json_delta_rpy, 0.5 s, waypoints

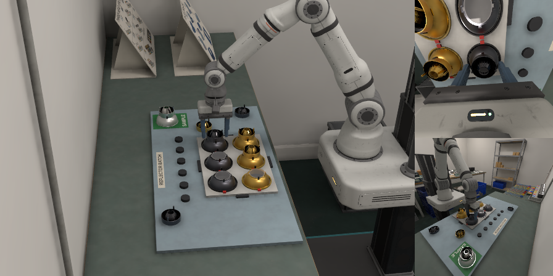R 538 -87 71, 0 0 -100, 100 -2 0, 66. Base. Camera 772 1612 1166, -10 -83 -54, -99 12 0

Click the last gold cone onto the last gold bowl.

{"arm": {"position": {"x": 3.7, "y": -19.9, "z": 67.6}, "rotation": {"roll": 0.0, "pitch": 0.0, "yaw": 10.5}, "grip": 0.64}, "base": {"forward": 0.1, "left": 0.0, "turn_left": 0.0}}
